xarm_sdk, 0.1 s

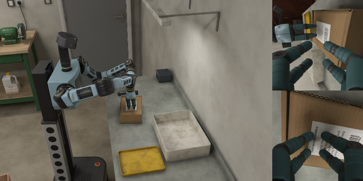R 461 -8 104, -1 1 -100, -21 98 1, 11, tips 19 -13 131, 19 13 131, -19 10 131, -19 -20 133. L 459 174 154, 1 -93 -38, 0 38 -93, 18, tips 18 17 131, 19 -17 131, -19 -17 131, -19 17 131. Base. Camera 523 -1576 1222, -1 85 -53, 100 0 -2
right.set_servo_cartesian([461.2, -8.1, 103.6, 179.6, -0.3, -167.9])
right.set_gripper_position(82)
right.move_thumb(18.6, -13.5, 130.8)
right.move_index(18.6, 13.5, 131.2)
right.move_middle(-18.6, 10.4, 131.1)
right.move_ring(-18.6, -20.5, 133.4)
left.set_servo_cartesian([459.1, 174.3, 153.7, -112.1, 0.3, -179.4])
left.set_gripper_position(135)
left.move_thumb(18.3, 17.3, 131.1)
left.move_index(18.6, -16.7, 131.2)
left.move_middle(-18.6, -17.1, 131.3)
left.move_ring(-18.6, 17.1, 130.9)
base.move(0.0, 0.0, 0.0)

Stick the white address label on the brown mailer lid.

right.set_servo_cartesian([460.6, 22.9, 107.5, 179.7, -0.5, -167.9])
right.set_gripper_position(83)
right.move_thumb(18.6, -13.7, 130.8)
right.move_index(18.6, 14.1, 131.4)
right.move_middle(-18.6, 13.5, 131.1)
right.move_ring(-18.6, -14.8, 131.3)
left.set_servo_cartesian([458.0, 175.1, 153.6, -112.1, 0.4, -179.4])
left.set_gripper_position(139)
left.move_index(18.6, -17.1, 131.3)
left.move_middle(-18.6, -17.4, 131.5)
left.move_ring(-18.6, 17.2, 130.8)
